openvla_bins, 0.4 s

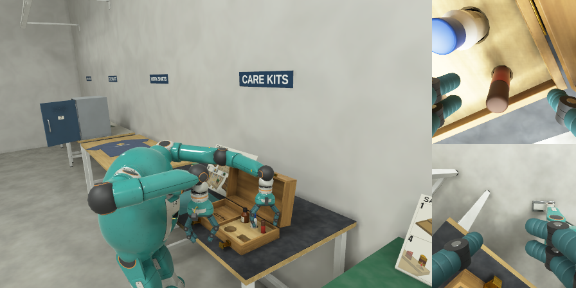R -49 329 1052, 4 97 24, -99 0 16, 39, tips 0 -29 145, 12 28 147, -12 28 147. L 222 362 1369, 0 99 16, 100 0 2, 81, tips 0 50 146, 12 -48 147, -12 -49 147. Base. Camera 775, -4 -97 -24

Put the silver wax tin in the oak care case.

128 128 128 128 128 128 81 128 128 128 128 128 128 128 128 128 127 116 125 128 128 128 169 128 128 128 128 128 128 128 128 128 128 128 128
